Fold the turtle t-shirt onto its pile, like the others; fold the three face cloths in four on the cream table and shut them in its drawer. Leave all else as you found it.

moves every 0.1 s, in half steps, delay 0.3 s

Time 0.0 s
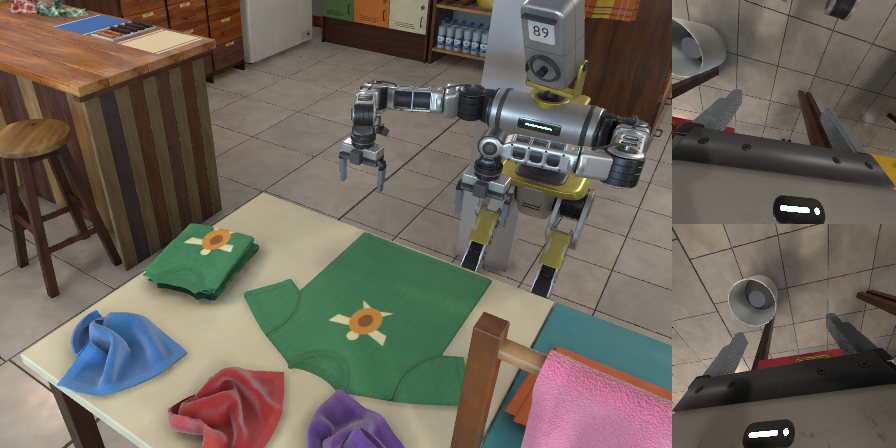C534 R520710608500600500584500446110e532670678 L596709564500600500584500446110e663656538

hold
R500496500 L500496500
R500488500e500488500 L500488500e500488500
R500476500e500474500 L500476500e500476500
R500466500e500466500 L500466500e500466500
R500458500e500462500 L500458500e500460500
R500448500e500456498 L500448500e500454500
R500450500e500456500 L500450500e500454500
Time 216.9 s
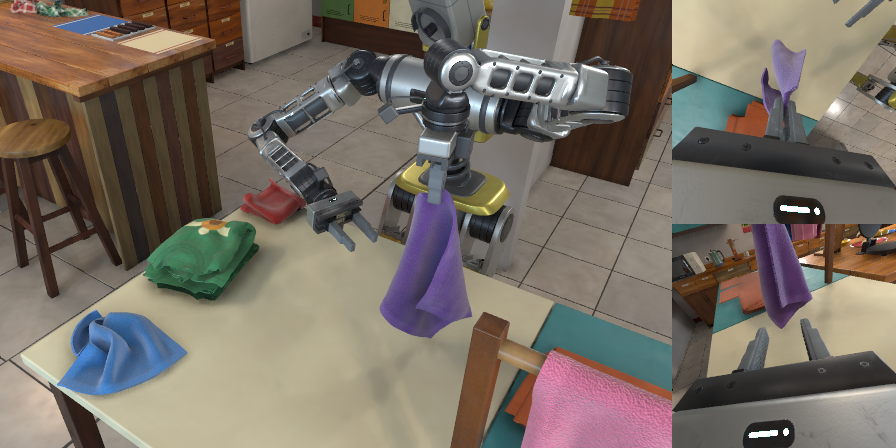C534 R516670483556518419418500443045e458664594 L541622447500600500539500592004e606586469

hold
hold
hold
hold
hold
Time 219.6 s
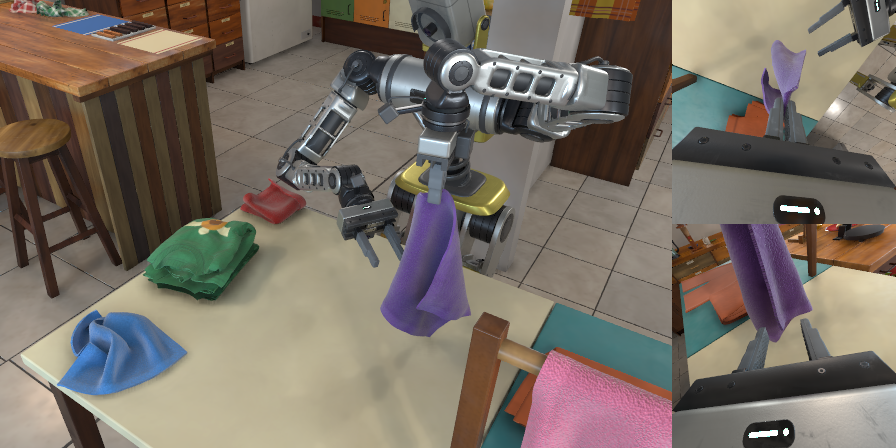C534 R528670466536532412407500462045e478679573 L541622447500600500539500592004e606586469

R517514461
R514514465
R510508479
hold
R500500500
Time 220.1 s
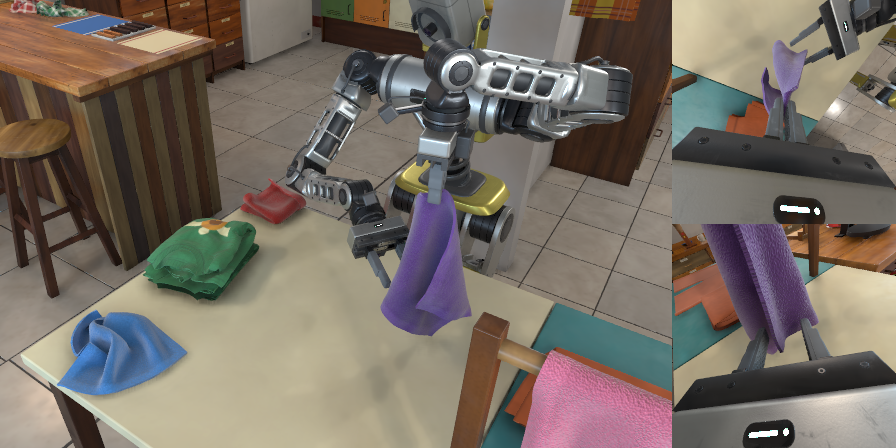C534 R532673455536532412408500462045e484679565 L541622447500600500539500592004e606586469

hold
hold
R500500500
hold
hold
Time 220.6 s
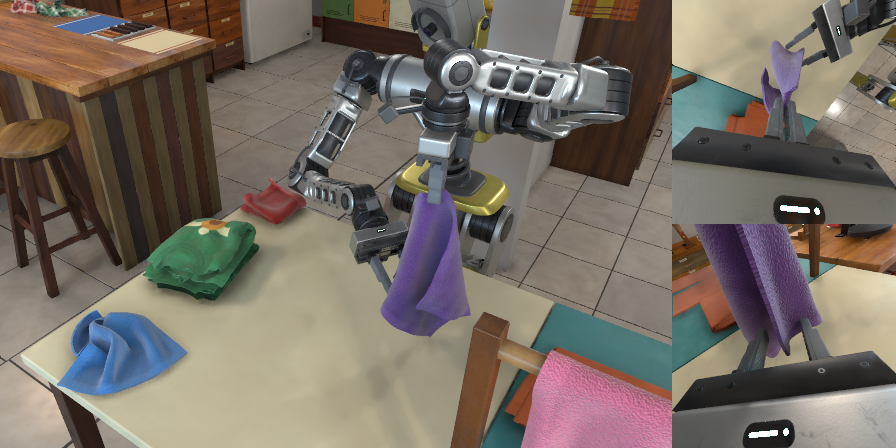C534 R533674454536532412408500462045e484679564 L541622447500600500539500592004e606586469

hold
hold
hold
hold
hold
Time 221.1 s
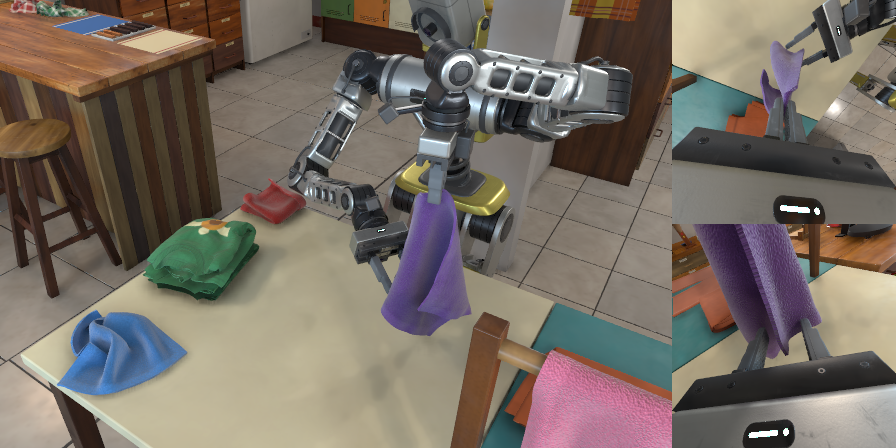C534 R533674454536532412408500462045e484679564 L541622447500600500539500592004e606586469

hold
hold
hold
hold
R500500500500502500484
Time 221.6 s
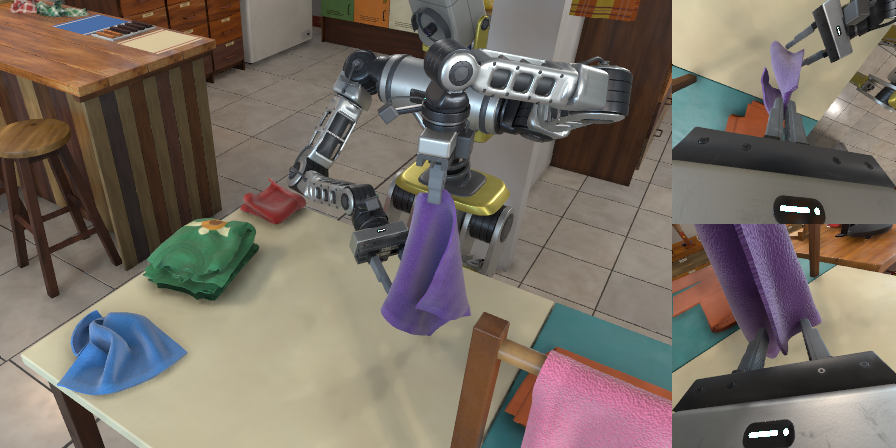C534 R533674454536532412408500462045e484679564 L541622447500600500539500592004e606586469

hold
R500500500500500500500
hold
R500500500500500500490
R500500500500500500485
hold
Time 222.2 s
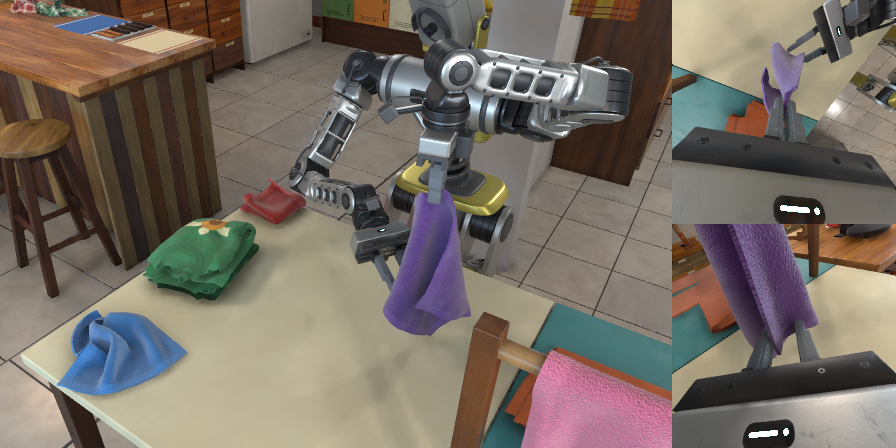C534 R533674454535532412407500463029e485679564 L541622447500600500539500592004e606586469

hold
R500500500500500500493
R500500500500500500493
R500500500500500500495
hold
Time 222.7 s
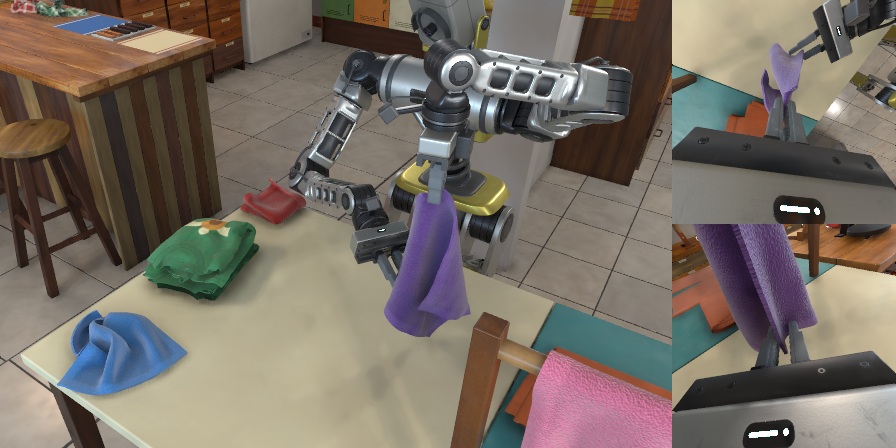C534 R533674454535532412407500463005e485679564 L541622447500600500539500592004e606586469

hold
hold
hold
hold
hold
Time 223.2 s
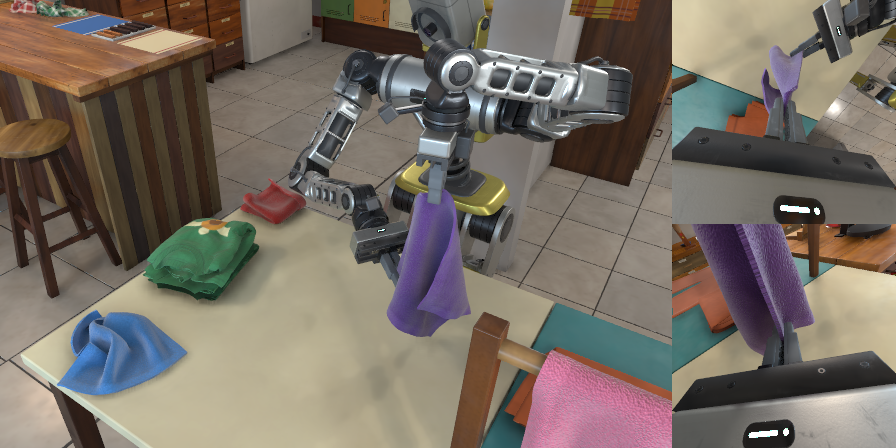C534 R533674454535532412407500463003e485679564 L541622447500600500539500592004e606586469

hold
hold
hold
hold
R485484519508492505500 L497500508500502500500
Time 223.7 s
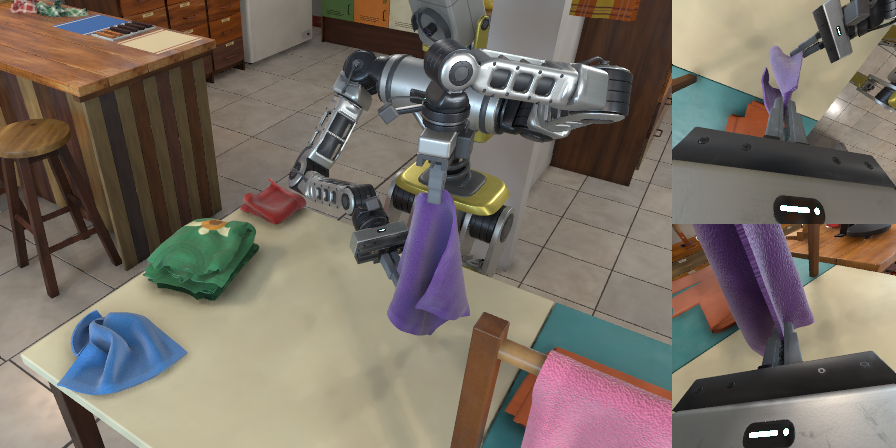C534 R533674454535532412407500463003e485679564 L541622447500600500539500592004e606586469

R467470538515484509500e428446501 L495500518
R461464545519480511500e422434503 L492498522500504500500
R461464545519478511500 L492498522500504500500
R461462545519478511500 L493500520500504500500
R461462547519480511500 L493500520500504500500
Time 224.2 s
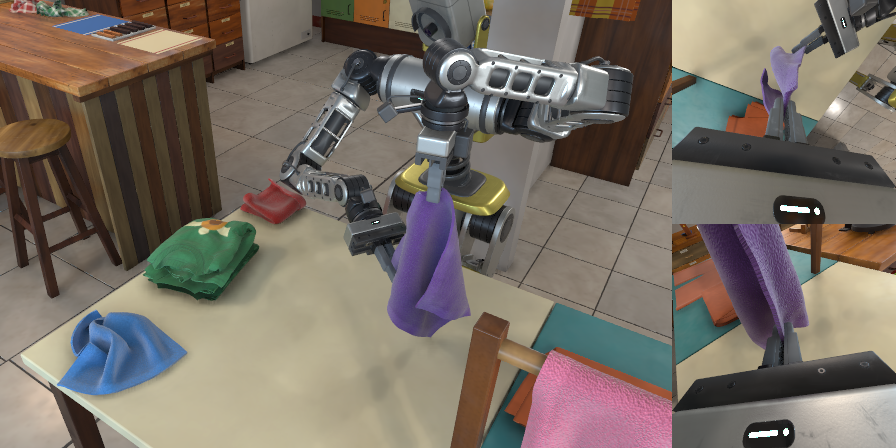C534 R528670459540540418410499456003e473670565 L540622449500600500540500591004e606586469

R461462547519480511500 L493500520500504500500
R461464547519480511500 L494502522500504500500
R460466553521482514500 L494508532502504502500
R460470559521484517500 L495514540504504504500
R461472563519484519500 L495518544504504504500e514498501
